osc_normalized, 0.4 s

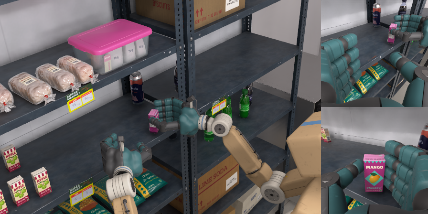R 765 5 1337, 89 45 -1, 45 -89 0, 38, tips 0 -33 179, 43 31 183, 14 31 183, -14 31 183, -43 31 183. L 647 261 1379, 72 -67 -19, -68 -74 1, 64, tips 0 46 180, 43 -44 183, 14 -44 183, -14 -44 183, -43 -44 183. Camera -362 987 2299, 64 -57 -52, -69 -72 -6

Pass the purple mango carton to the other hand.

[0.015, 0.012, -0.071, 0.000, 0.000, 0.000, 0.70, 0.000, -0.025, 0.013, 0.000, 0.016, 0.006, 0.000, 0.006, 0.006, 0.000, 0.006, 0.006, 0.000, 0.006, 0.006, 0.000, 0.000, 0.000, 0.000, 0.000, 0.000, 0.17, 0.000, 0.000, 0.000, 0.000, 0.000, 0.000, 0.000, 0.000, 0.000, 0.000, 0.000, 0.000, 0.000, 0.000, 0.000]
